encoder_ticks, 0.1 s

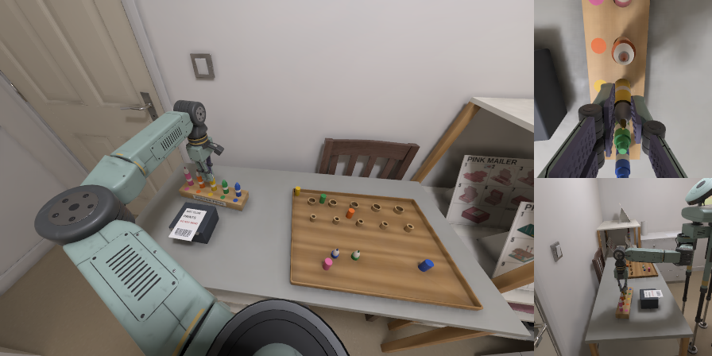R joints -71 100 86 79 81 95 91, 732 306 123, 1 -1 -100, 99 -16 1, 15. Torso joints 605. Base. Camera 237 10 582, 74 10 -67, 13 -99 0
1237,3182,3028,2944,2968,3133,3082,15,605,0,0,2048

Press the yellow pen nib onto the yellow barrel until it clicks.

1238,3184,3030,2943,2968,3136,3082,8,604,0,0,2048
